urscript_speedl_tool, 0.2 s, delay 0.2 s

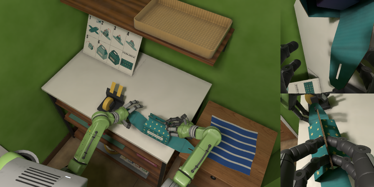R 137 1098 564, -68 54 50, 66 15 74, 0, tips 18 -9 143, 18 4 143, -18 13 143, -18 -1 142. L -40 1147 669, 62 57 53, -44 82 -37, 100, tips 18 58 147, 18 -58 147, -18 -58 147, -18 58 147. Base. Camera 1232, -1 82 57, 100 1 0

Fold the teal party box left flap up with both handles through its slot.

speedl(in_tool([-0.009, -0.006, 0.012, -0.04, -0.06, -0.02]), a=5) # right
rq_move(255) # right
set_thumb([0.000, -0.010, 0.008]) # right
set_index([0.000, -0.005, -0.005]) # right
set_middle([0.000, 0.005, 0.005]) # right
set_ring([0.000, 0.000, 0.000]) # right
speedl(in_tool([0.041, -0.083, -0.024, 0.00, 0.43, 0.31]), a=5) # left
rq_move(53) # left
set_thumb([0.000, -0.001, -0.005]) # left
set_index([0.000, 0.000, 0.000]) # left
set_middle([0.000, 0.000, 0.000]) # left
set_ring([0.000, 0.000, 0.000]) # left
set_base([0.000, 0.000, 0.00])
